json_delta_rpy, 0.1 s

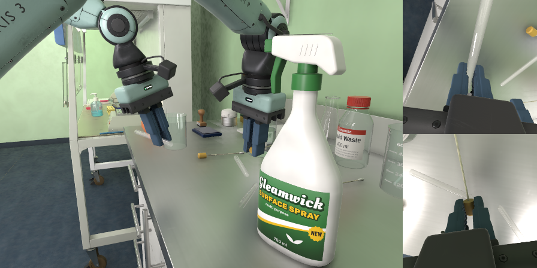R 466 -399 68, 16 8 -98, -45 -88 -15, 13. L 385 -225 89, 21 -22 -95, 87 -40 28, 10. Camera -85 -548 240, 87 43 -25, 44 -90 -1

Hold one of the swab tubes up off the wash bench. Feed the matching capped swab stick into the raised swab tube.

{"right": {"position": {"x": -16.3, "y": 14.6, "z": 10.1}, "rotation": {"roll": 3.0, "pitch": -0.6, "yaw": 6.2}, "grip": 0.00}, "left": {"position": {"x": 16.4, "y": 14.1, "z": 8.0}, "rotation": {"roll": -3.1, "pitch": -4.1, "yaw": -4.9}, "grip": 0.00}}
